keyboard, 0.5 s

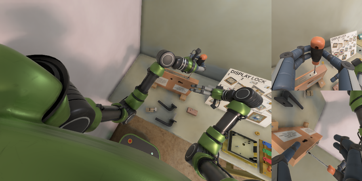R 358 592 331, -78 41 47, -56 -79 -24, 90, tips 0 -54 145, 12 53 147, -12 53 146. L 349 458 432, 78 35 51, 54 2 -84, 25, tips 0 21 144, 12 -21 146, -12 -21 146. Base. Camera 825, 0 88 48, 100 0 0

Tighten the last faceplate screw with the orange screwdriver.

R> w1 x1 L> r9 w1 e5 x15
